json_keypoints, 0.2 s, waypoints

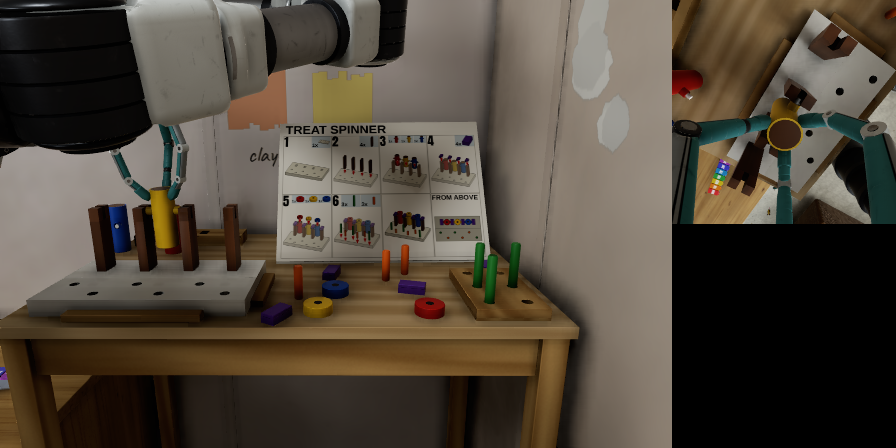R 411 -81 160, 1 -2 -100, -99 -11 -1, 32, tips 0 -22 198, 20 12 199, -19 11 199. Camera -298 -439 287, 97 9 -24, 9 -100 -1
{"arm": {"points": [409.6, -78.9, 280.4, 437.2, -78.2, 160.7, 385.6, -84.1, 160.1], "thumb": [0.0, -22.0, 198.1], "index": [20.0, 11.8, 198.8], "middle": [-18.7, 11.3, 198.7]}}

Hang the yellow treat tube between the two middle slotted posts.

{"arm": {"points": [409.6, -79.3, 273.3, 429.7, -79.3, 153.6, 392.9, -83.5, 153.1], "thumb": [0.0, -5.9, 193.5], "index": [-3.1, -1.8, 189.5], "middle": [5.0, -0.9, 189.8]}}
